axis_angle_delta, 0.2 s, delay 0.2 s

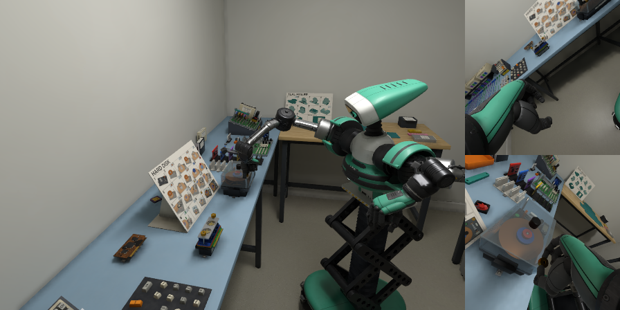R 531 -279 108, 0 -1 -100, -54 -84 1, 8, tips 18 31 107, 18 61 108, 6 45 62, -11 43 56, -22 42 51. L 331 402 224, -1 0 -100, -87 50 1, 21, tips 15 -22 125, 15 -72 126, 7 -43 74, -10 -40 66, -21 -39 60. Base. Camera 955 1002 762, -25 -90 -37, -96 27 -2

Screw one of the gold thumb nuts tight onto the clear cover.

right position: -0.1 0.0 0.1; rotation: 0.20 -0.14 0.97 1.8; gripper: 0.5; thumb: 0.0 0.1 0.0; index: 0.0 0.0 0.0; middle: 0.0 -0.1 0.1; ring: 0.0 0.0 0.0; little: 0.0 0.0 0.0
left position: -0.1 0.0 0.0; rotation: -0.54 -0.84 0.06 0.1; gripper: 2.1; thumb: 0.0 0.0 0.0; index: 0.0 0.0 0.0; middle: 0.0 0.0 0.0; ring: 0.0 0.0 0.0; little: 0.0 0.0 0.0
